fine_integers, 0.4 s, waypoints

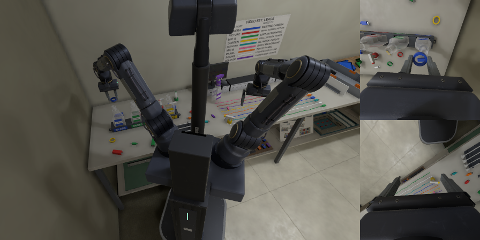R 332 -251 319, 0 0 -100, 0 100 0, 110. L 289 600 267, 1 -1 -100, -48 88 -1, 37. Base. Camera -536 -69 970, 70 20 -69, 24 -97 -3
33170,-25147,31897,2,31408,-5,11000,28923,60005,26721,-7825,30390,-153,3711,0,0,0

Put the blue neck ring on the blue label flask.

33162,-25145,31881,4,31413,1,11000,28243,61433,24107,-8220,30281,34,2800,0,3,1
